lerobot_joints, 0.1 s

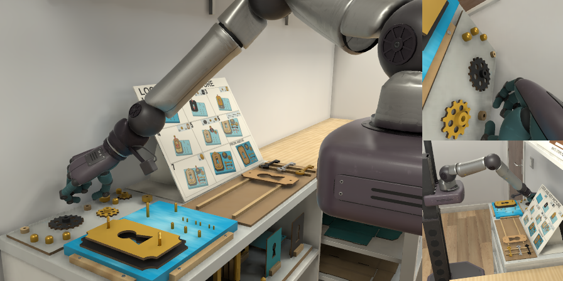R joints 30 73 40 83 -9 -1 -93, 694 32 24, 45 -21 -87, 42 91 0, 12, tips 18 28 106, 18 66 108, 6 43 74, -10 40 66, -22 39 60. Torso joints 790. Base. Camera 7 582 346, 53 -82 -22, -84 -55 0
{"j1.pos": 29.9, "j2.pos": 73.2, "j3.pos": 39.7, "j4.pos": 83.2, "j5.pos": -9.0, "j6.pos": -0.7, "j7.pos": -92.9, "grip.pos": 13, "thumb_x.pos": 17.8, "thumb_y.pos": 27.6, "thumb_z.pos": 106.4, "index_x.pos": 17.8, "index_y.pos": 66.4, "index_z.pos": 107.6, "middle_x.pos": 6.4, "middle_y.pos": 43.3, "middle_z.pos": 74.3, "ring_x.pos": -10.2, "ring_y.pos": 40.1, "ring_z.pos": 66.1, "little_x.pos": -21.8, "little_y.pos": 39.3, "little_z.pos": 59.5, "t1.pos": 790.3, "forward.pos": 0.0, "left.pos": 0.0, "turn_left.pos": 0.0}

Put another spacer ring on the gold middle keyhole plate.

{"j1.pos": 29.9, "j2.pos": 73.6, "j3.pos": 39.6, "j4.pos": 83.0, "j5.pos": -9.1, "j6.pos": -0.8, "j7.pos": -93.0, "grip.pos": 13, "thumb_x.pos": 17.9, "thumb_y.pos": 27.4, "thumb_z.pos": 106.5, "index_x.pos": 17.8, "index_y.pos": 66.5, "index_z.pos": 107.6, "middle_x.pos": 6.4, "middle_y.pos": 43.3, "middle_z.pos": 74.4, "ring_x.pos": -10.3, "ring_y.pos": 40.1, "ring_z.pos": 65.3, "little_x.pos": -21.3, "little_y.pos": 39.6, "little_z.pos": 58.8, "t1.pos": 790.3, "forward.pos": 0.0, "left.pos": 0.0, "turn_left.pos": 0.0}
